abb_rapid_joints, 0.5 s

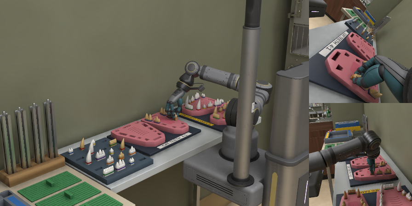R joints 78 91 99 98 -59 79 -58, 457 -74 859, 0 -1 -100, 22 98 -1, 8, tips 13 27 105, 19 46 106, 3 49 105. Torso joints 475. Base. Camera -822 1307 1605, 67 -66 -34, -70 -71 0
MoveAbsJ [78.1,90.9,99.2,97.8,-59.1,79.5,-58.3], vmax, fine, tool0;
g_MoveTo 7.6;
Set_thumb [12.9,27.1,104.9];
Set_index [19.1,46.0,106.5];
Set_middle [3.3,48.5,105.1];
Set_torso [475.4];
Set_base [0.0,0.0,0.0];

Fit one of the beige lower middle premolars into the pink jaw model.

MoveAbsJ [78.3,91.6,98.5,98.1,-59.8,79.0,-58.6], vmax, fine, tool0;
g_MoveTo 0.0;
Set_thumb [15.6,38.1,101.9];
Set_index [17.6,38.2,104.2];
Set_middle [3.5,46.3,104.3];
Set_torso [471.3];
Set_base [0.1,0.0,0.0];
